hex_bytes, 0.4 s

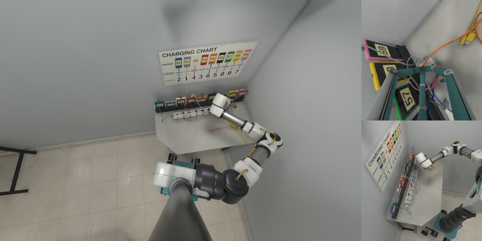R 391 998 520, 49 82 30, -72 57 -40, 0, tips 0 -3 200, 5 5 201, -2 4 200. Base. Camera 1078, 0 93 36, 100 0 0

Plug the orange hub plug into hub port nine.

7F67FA80075D803812DD6800800800800800800800800800800800800
